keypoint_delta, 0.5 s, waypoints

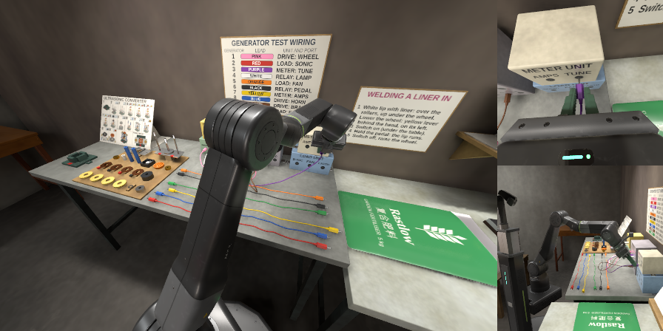R 314 351 622, 18 79 59, 95 0 -30, 15. Base. Head -42 34. Camera 500, 0 57 82, 100 0 0

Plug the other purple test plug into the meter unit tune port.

R506500518514499495486499504 B500500500
